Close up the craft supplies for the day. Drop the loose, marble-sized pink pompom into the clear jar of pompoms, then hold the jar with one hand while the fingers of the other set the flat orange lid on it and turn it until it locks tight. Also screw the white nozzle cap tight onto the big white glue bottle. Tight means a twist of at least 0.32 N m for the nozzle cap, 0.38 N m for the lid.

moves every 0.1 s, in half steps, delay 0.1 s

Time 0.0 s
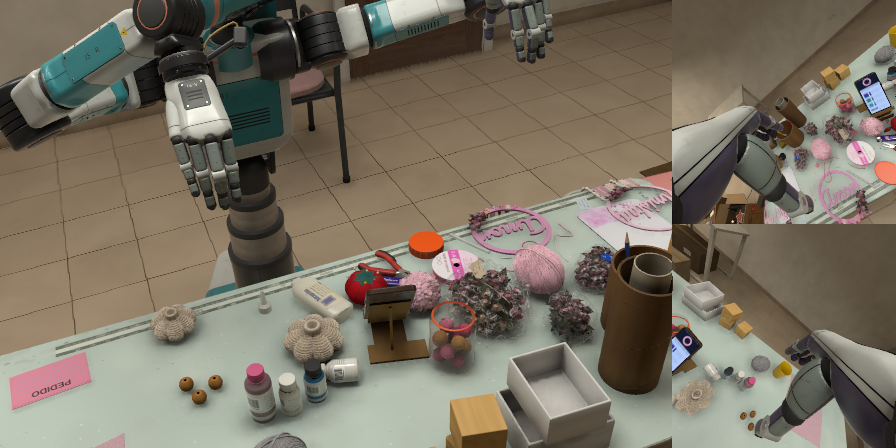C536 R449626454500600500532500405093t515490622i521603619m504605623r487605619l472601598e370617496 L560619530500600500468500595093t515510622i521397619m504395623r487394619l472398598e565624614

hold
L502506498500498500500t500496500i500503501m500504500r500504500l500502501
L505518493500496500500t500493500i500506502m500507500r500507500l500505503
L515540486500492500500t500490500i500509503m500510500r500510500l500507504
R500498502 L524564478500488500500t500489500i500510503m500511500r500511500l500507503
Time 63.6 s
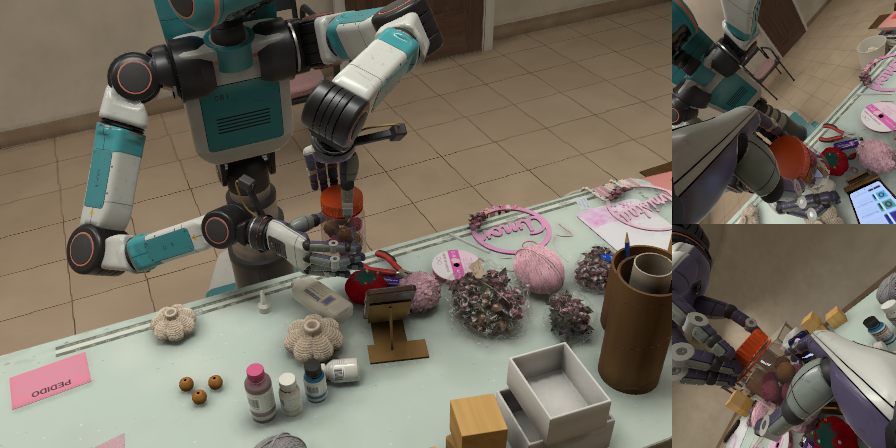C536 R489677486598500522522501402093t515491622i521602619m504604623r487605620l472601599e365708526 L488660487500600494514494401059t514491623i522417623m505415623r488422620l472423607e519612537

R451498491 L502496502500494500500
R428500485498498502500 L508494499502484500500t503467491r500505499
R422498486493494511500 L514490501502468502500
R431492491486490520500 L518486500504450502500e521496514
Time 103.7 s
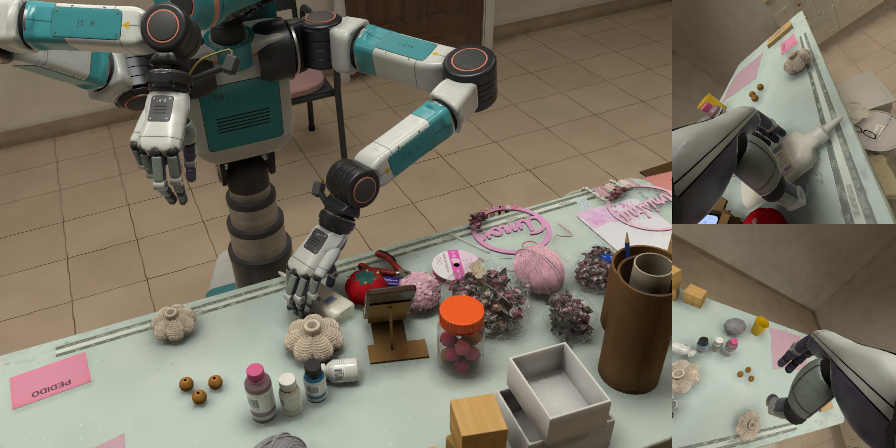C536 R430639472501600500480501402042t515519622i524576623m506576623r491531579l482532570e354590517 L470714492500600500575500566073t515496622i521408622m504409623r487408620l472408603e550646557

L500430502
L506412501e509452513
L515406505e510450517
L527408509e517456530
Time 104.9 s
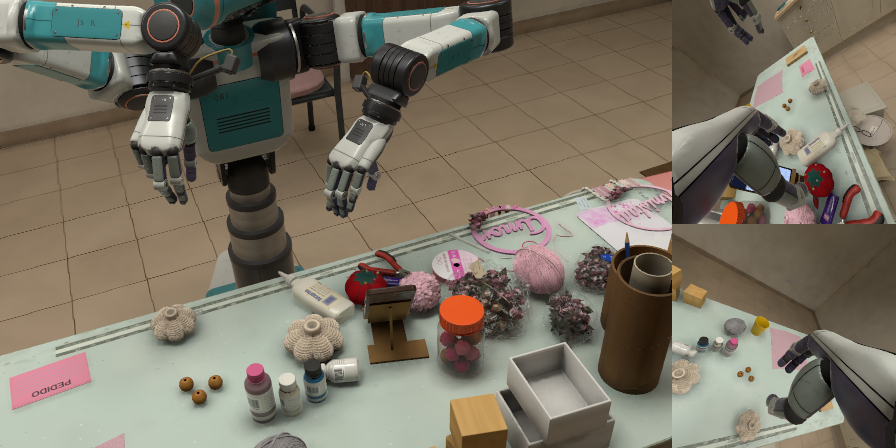C536 R430639472501600500480501402042t515519622i524576623m506576623r491531579l482532570e354590517 L492666499500600500575501566073t515496622i521408622m504409623r487408620l472408603e560629578

L504492502
hold
hold
hold
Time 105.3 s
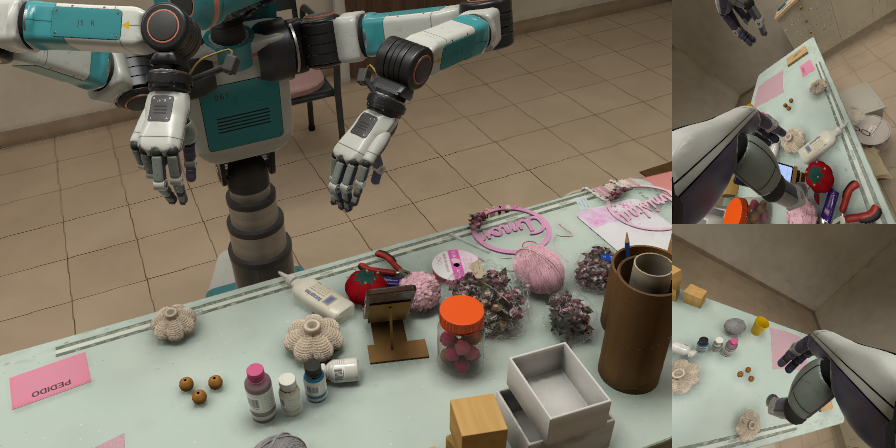C536 R430639472501600500480501402042t515519622i524576623m506576623r491531579l482532570e354590517 L494665500500600500575500566073t515496622i521408622m504409623r487408620l472408603e561628579

hold
L500500502
L503500506e503496506
R500500500 L502500504e503496506
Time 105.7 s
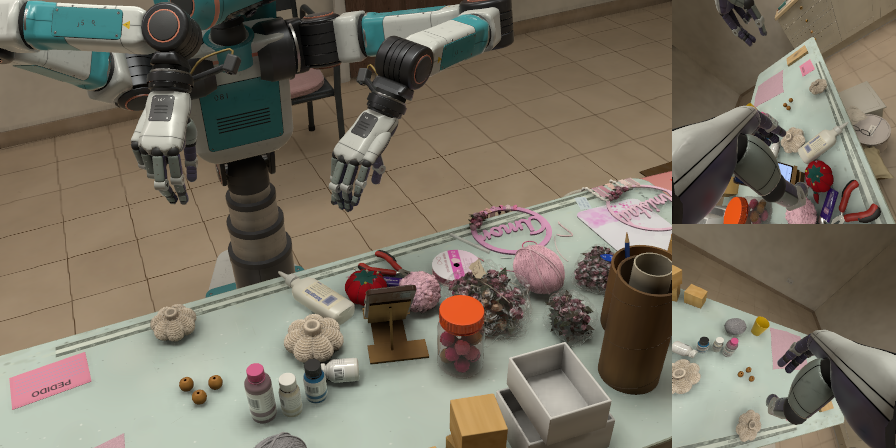C536 R430639472501600500480500402042t515519622i524576623m506576623r491531579l482532570e354590517 L494665500500600500575500567073t515496622i521408622m504409623r487408620l472408603e561628580

R500500500 L498498500e498496502
hold
hold
hold
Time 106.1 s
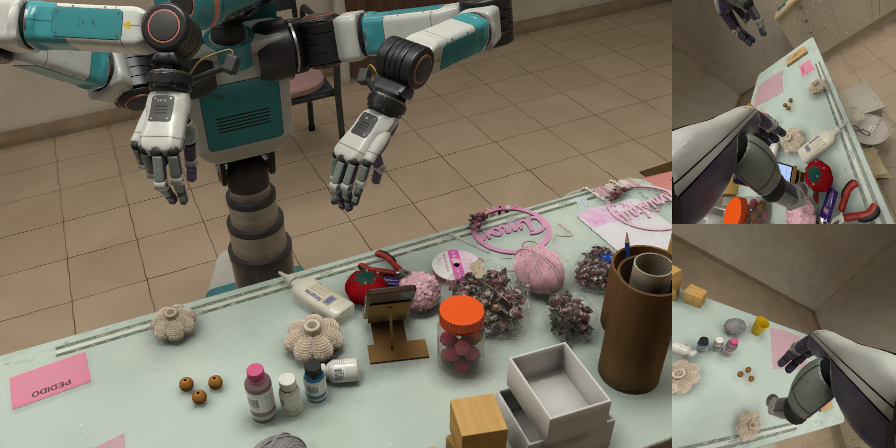C536 R430639472501600500480501402042t515519622i524576623m506576623r491531579l482532570e354590517 L494665500500600500575500566073t515496622i521408622m504409623r487408620l472408603e561627580

hold
hold
hold
hold
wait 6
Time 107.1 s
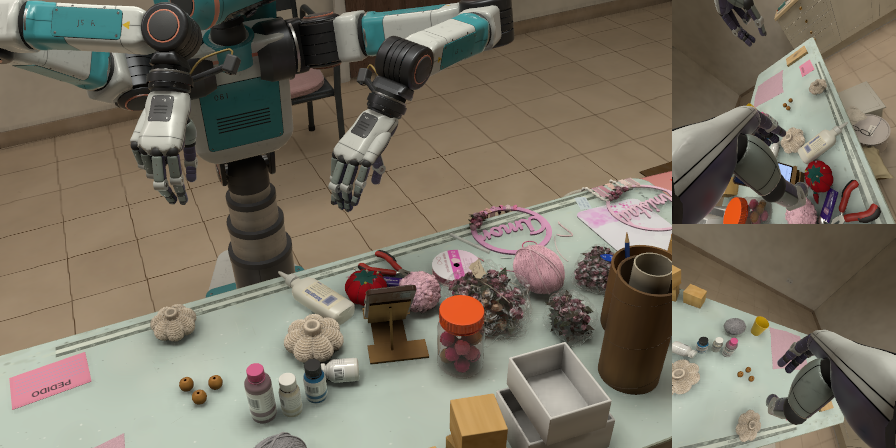C536 R430639472501600500480501402042t515519622i524576623m506576623r491531579l482532570e354590517 L494665500500600500575500566073t515496622i521408622m504409623r487408620l472408603e561627580

R500500502
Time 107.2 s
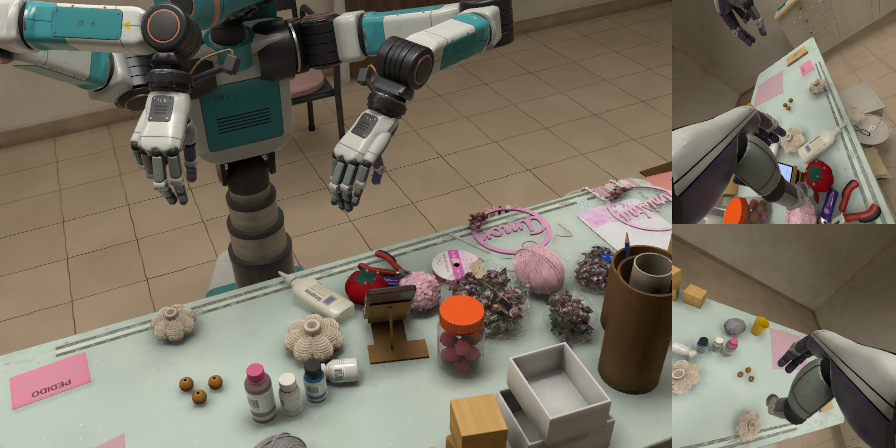C536 R430639471501600500480501402042t515519622i524576623m506576623r491531579l482532570e354590516 L494665500500600500575500566073t515496622i521408622m504409623r487408620l472408603e561627580

L500498504
hold
R502500498
done
